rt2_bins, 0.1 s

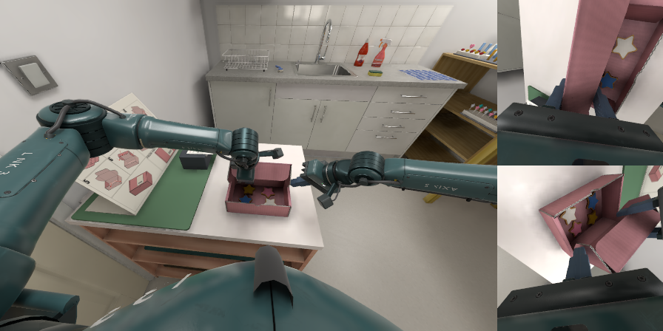R 474 -105 126, 38 56 -73, 0 79 61, 0. L 502 48 127, 45 0 -89, -89 -1 -45, 46. Base. Head 6 43. Camera 111 8 534, 72 7 -69, 10 -100 0

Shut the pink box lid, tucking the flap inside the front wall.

0 126 125 125 128 128 128 255 125 128 124 128 114 128 149 128 128 128 128 128
